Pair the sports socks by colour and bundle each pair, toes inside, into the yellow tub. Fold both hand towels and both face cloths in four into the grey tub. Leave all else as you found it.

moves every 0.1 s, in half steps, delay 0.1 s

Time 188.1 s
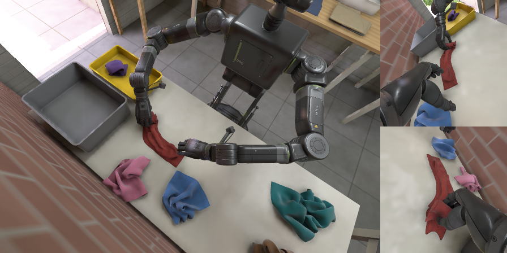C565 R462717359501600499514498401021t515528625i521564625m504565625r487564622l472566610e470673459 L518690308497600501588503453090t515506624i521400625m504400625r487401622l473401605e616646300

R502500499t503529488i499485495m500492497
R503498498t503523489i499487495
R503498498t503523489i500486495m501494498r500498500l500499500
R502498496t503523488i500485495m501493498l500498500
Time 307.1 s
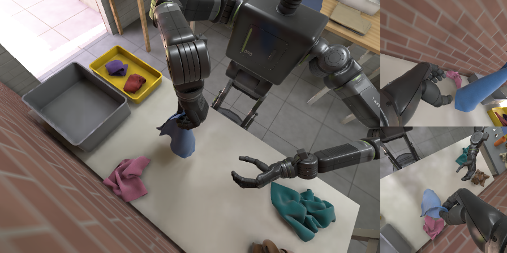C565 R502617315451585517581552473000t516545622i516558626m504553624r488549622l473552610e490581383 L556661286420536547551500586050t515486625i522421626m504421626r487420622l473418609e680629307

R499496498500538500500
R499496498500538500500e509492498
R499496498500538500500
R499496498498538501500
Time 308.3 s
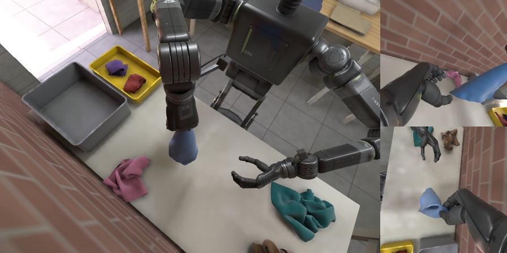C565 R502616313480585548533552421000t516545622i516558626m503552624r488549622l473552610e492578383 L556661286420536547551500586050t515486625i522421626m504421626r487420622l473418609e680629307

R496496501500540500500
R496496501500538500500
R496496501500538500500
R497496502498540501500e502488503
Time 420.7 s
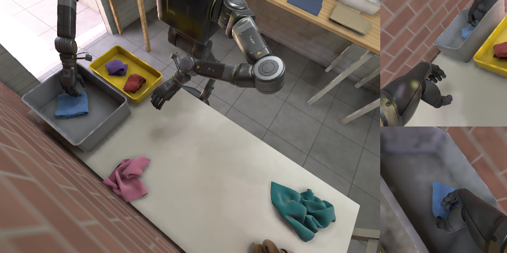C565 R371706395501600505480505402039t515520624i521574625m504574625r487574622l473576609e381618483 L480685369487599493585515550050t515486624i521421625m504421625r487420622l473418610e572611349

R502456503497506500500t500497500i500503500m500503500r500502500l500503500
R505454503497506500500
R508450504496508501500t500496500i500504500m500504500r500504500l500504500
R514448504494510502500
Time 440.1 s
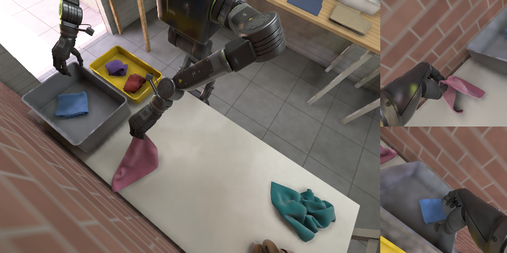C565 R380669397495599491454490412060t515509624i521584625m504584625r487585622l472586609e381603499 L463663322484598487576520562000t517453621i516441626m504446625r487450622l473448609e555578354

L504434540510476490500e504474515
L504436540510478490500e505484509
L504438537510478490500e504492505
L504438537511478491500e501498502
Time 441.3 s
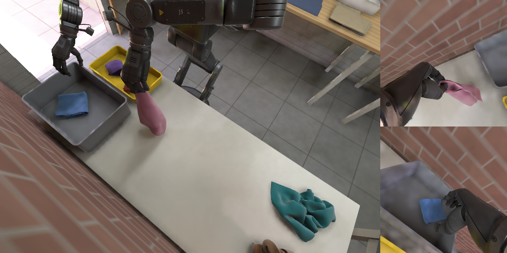C565 R380669397495599491454490412060t515509624i521584625m504584625r487585622l472586609e381604499 L465626347504599511533488594000t517452620i516441626m504446625r487450622l473448609e550565362

L505448542519470495500
L504466528513480497500
L503486510r500501500
hold
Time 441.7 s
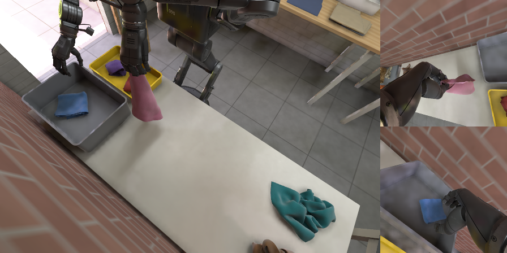C565 R380669397495599491454490412060t515509624i521584625m504584625r487585622l472586609e381603499 L465616356503597524514476596000t522453621i524441627m504450623r487450622l473448609e547561366

hold
hold
L504498502
hold
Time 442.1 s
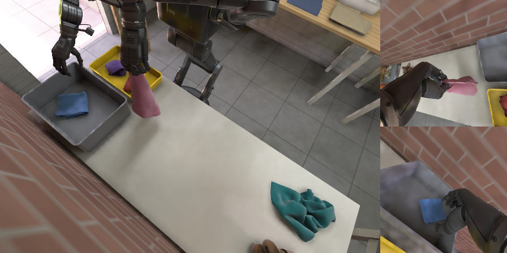C565 R380669397495599491454490412060t515509624i521584625m504584625r487585622l472586609e381604499 L465616356503597525514475596000t522453621i524441627m504450623r487451622l473448609e546561366

L506498501
hold
hold
hold
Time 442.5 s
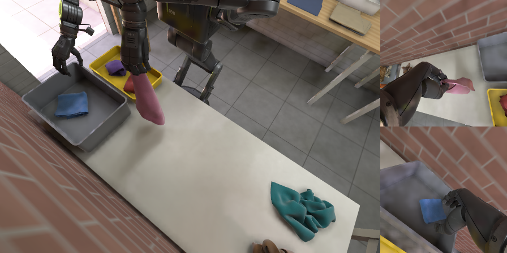C565 R380669397495599491454490412060t515509624i521584625m504584625r487585622l472586609e381604499 L465616356503597524514475596000t522453621i524441627m504450623r487451622l473448609e547561366

hold
hold
hold
hold
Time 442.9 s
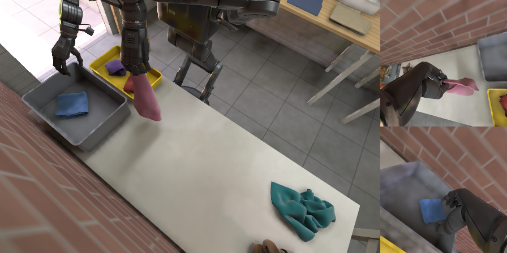C565 R380669397495599491454490412060t515509624i521584625m504584625r487585622l472586609e381604499 L465616356503597524514475596000t522453621i524441627m504450623r487451622l473448609e547561366

hold
hold
hold
B500503500
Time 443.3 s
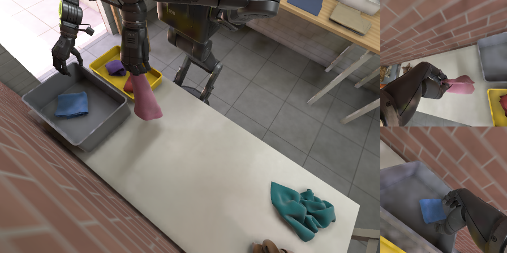C565 R380669397495599491454490412060t515509624i521584625m504584625r487585622l472586609e381604499 L465616356503597524514475596000t522453621i524441627m504450623r487451622l473448609e547561366

B500510500
B499520500
R508496497501500502500 B499530500
B499539500
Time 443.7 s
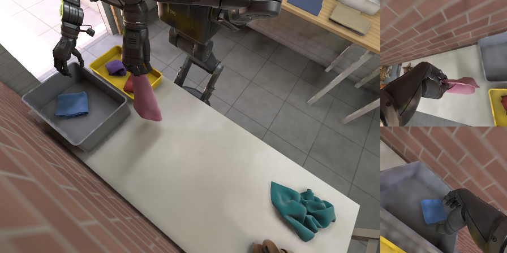C565 R382669395496599491453490412060t515509624i521584625m504584625r487585622l472586609e384603496 L467616354504597524514476596000t522453621i524441627m504450623r487451622l473448609e550561363

B499547500
B499554500
B499559500
R500498503 B498564499
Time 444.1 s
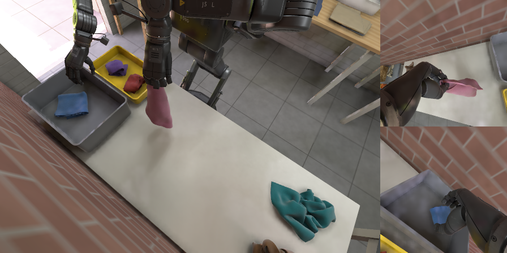C565 R399668384495599491454490412060t515509624i521584625m504584625r487585622l472586609e399603485 L484616342503597524514475596000t522453621i524441627m504450623r487451622l473448609e566561353

B498566499
B498569500
B498568500
B498566500
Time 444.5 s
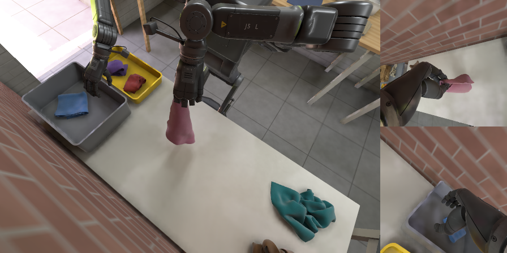C565 R421668368495599491453490412060t515509624i521584625m504584625r487585622l472586609e422603470 L506616327503597524514475596000t522453621i524441627m504450623r487451622l473448609e588561337

B498563500
B499560500
B499553500
Lt498477487 B499547500
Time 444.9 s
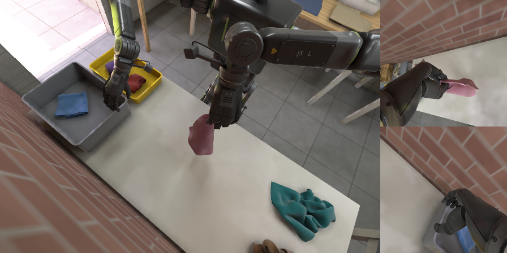C565 R443668352495599491453490412060t515509624i521584625m504584625r487585622l472586609e444603454 L528616311503597525514475596000t522453621i524441627m504450623r487451622l473448609e609561321

B499539500
B499531500
B499520500
B499510500
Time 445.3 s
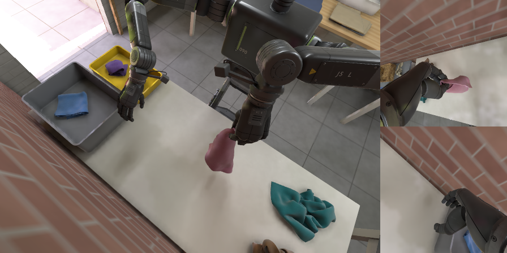C565 R457668342495599491453490412060t515509624i521584625m504584625r487585622l472586609e458603444 L542616301503597525514475596000t522453621i524441627m504450623r487451622l473448609e623561311

hold
hold
hold
hold
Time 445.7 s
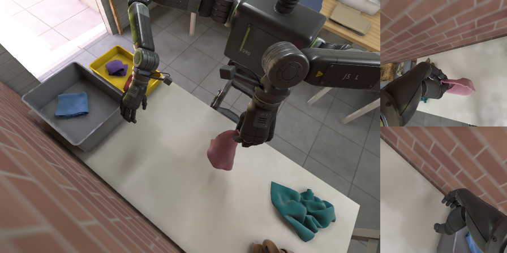C565 R459669341495599491453490412060t515509624i521584625m504584625r487585622l472586609e460603443 L544616300503597524514475596000t522453621i524441627m504450623r487451622l473448609e625561310

hold
hold
hold
hold
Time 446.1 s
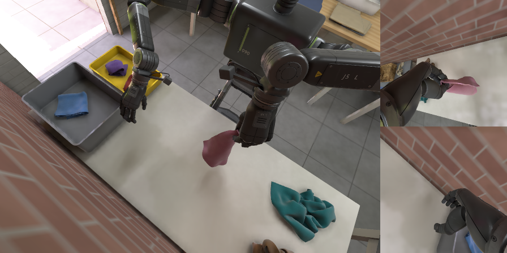C565 R459669341495599491453490412060t515509624i521584625m504584625r487585622l472586609e460603443 L544616300503597524514475596000t522453621i524441627m504450623r487451622l473448609e625561310

hold
hold
hold
hold
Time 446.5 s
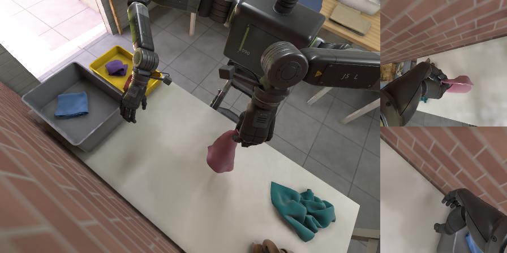C565 R459669341495599491453490412060t515509624i521584625m504584625r487585622l472586609e460603443 L544616300503597524514475596000t522453621i524441627m504450623r487451622l473448609e625561310

hold
hold
hold
hold
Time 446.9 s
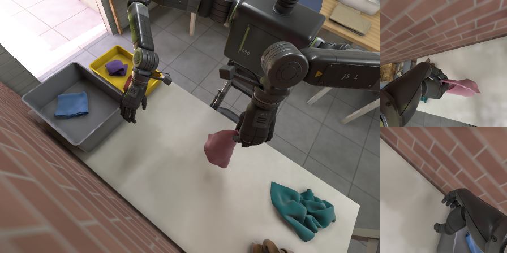C565 R459669341495599491453490412060t515509624i521584625m504584625r487585622l472586609e460603443 L544616300503597524514475596000t522453621i524441627m504450623r487451622l473448609e625561310

hold
hold
hold
hold
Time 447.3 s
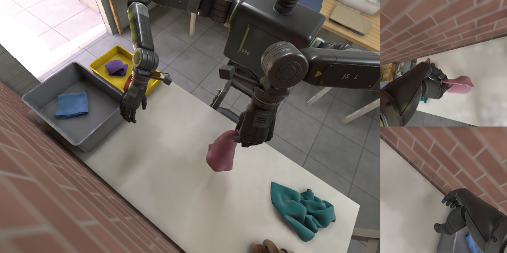C565 R459669341495599491453490412060t515509624i521584625m504584625r487585622l472586609e460603443 L544616300503597524514475596000t522453621i524441627m504450623r487451622l473448609e625561310

hold
hold
hold
hold
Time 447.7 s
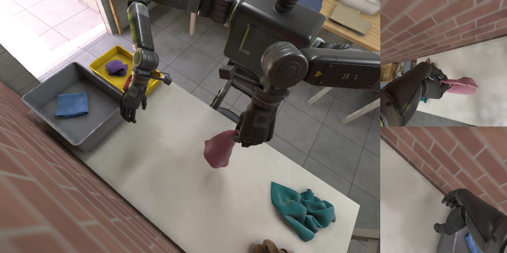C565 R459669341495599491453490412060t515509624i521584625m504584625r487585622l472586609e460603443 L544616300503597524514475596000t522453621i524441627m504450623r487451622l473448609e625561310

hold
hold
hold
hold
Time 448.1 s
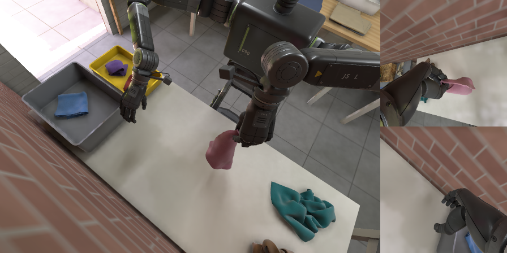C565 R459669341495599491453490412060t515509624i521584625m504584625r487585622l472586609e460603443 L544616300503597524514475596000t522453621i524441627m504450623r487451622l473448609e625561310

hold
hold
hold
hold
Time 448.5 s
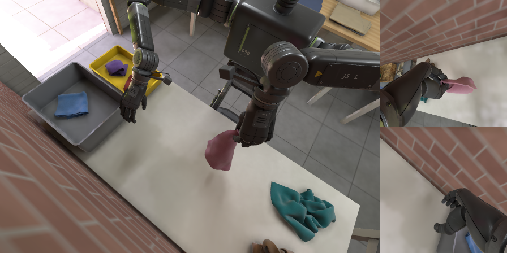C565 R459669341495599491453490412060t515509624i521584625m504584625r487585622l472586609e460603443 L544616300503597524514475596000t522453621i524441627m504450623r487451622l473448609e625561310

hold
hold
hold
hold
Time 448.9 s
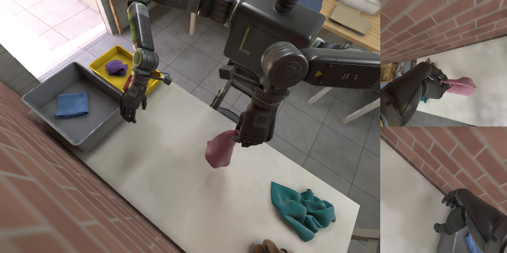C565 R459669341495599491453490412060t515509624i521584625m504584625r487585622l472586609e460603443 L544616300503597524514475596000t522453621i524441627m504450623r487451622l473448609e625561310

hold
hold
hold
hold
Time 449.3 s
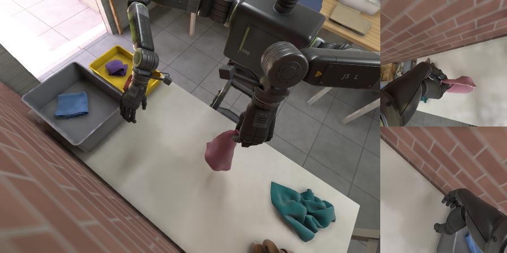C565 R459669341495599491453490412060t515509624i521584625m504584625r487585622l472586609e460603443 L544616300503597524514475596000t522453621i524441627m504450623r487451622l473448609e625561310

hold
hold
hold
hold
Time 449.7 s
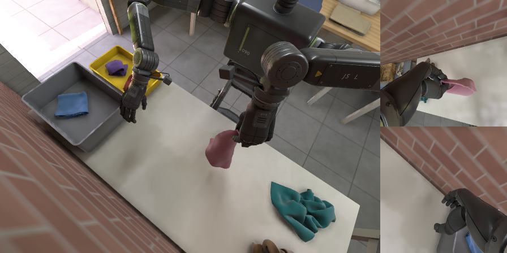C565 R459669341495599491453490412060t515509624i521584625m504584625r487585622l472586609e460603443 L544616300503597524514475596000t522453621i524441627m504450623r487451622l473448609e625561310

hold
hold
hold
hold
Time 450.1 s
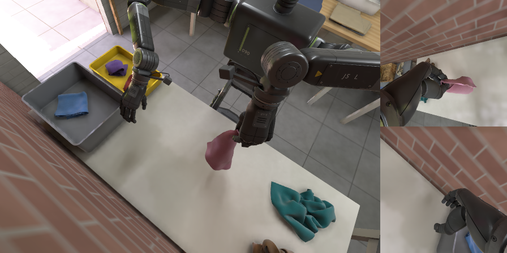C565 R459669341495599491453490412060t515509624i521584625m504584625r487585622l472586609e460603443 L544616300503597524514475596000t522453621i524441627m504450623r487451622l473448609e625561310

hold
hold
hold
hold
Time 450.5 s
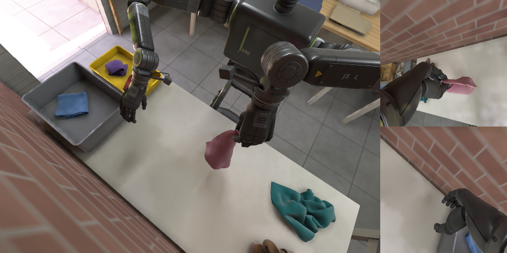C565 R459669341495599491453490412060t515509624i521584625m504584625r487585622l472586609e460603443 L544616300503597524514475596000t522453621i524441627m504450623r487451622l473448609e625561310

hold
hold
hold
hold
